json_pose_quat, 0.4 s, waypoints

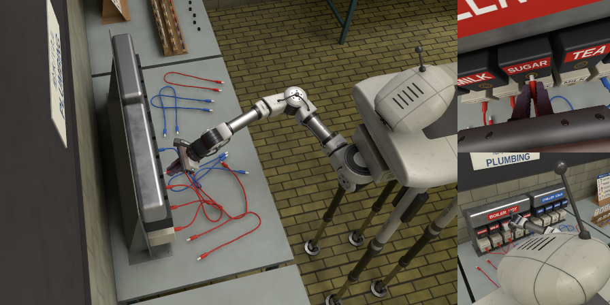R 884 -221 206, 71 -2 -70, -1 -100 2, 12. Base. Camera 939 706 1640, -17 -55 -82, -97 25 3
{"arm": {"position": [0.884, -0.221, 0.206], "rotation": [0.009, 0.923, -0.002, 0.385], "gripper": 0.012}, "base": [0.000, 0.000, 0.000]}

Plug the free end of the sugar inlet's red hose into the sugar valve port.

{"arm": {"position": [0.893, -0.221, 0.205], "rotation": [0.010, 0.923, -0.002, 0.384], "gripper": 0.000}}
